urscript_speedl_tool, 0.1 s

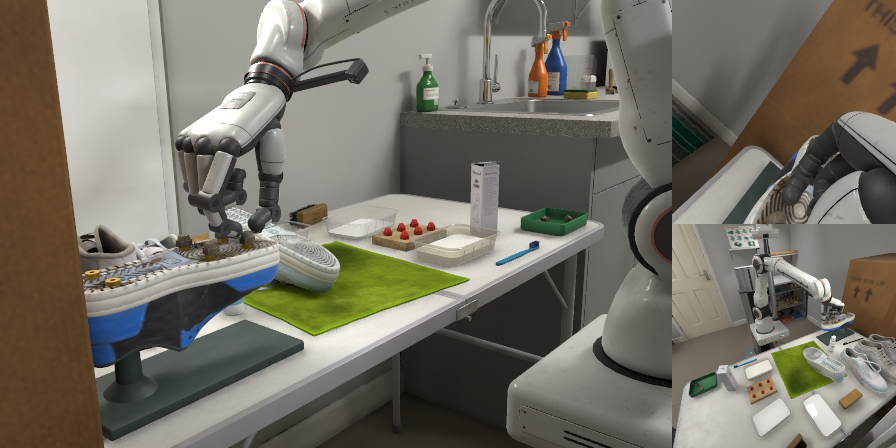R -119 209 777, -3 99 -11, -52 -11 -85, 9, tips 24 45 154, 25 88 157, 9 63 95, -14 59 85, -31 57 77. Base. Camera 1072, -1 24 97, 100 3 0

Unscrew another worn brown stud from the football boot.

speedl(in_tool([-0.001, -0.005, 0.001, -0.03, -0.16, 1.42]), a=5)
rq_move(238)
set_thumb([0.000, 0.000, 0.000])
set_index([0.000, 0.000, 0.000])
set_middle([0.000, 0.000, 0.000])
set_ring([0.000, -0.016, 0.027])
set_little([0.001, -0.007, 0.029])
set_base([0.000, 0.000, 0.00])
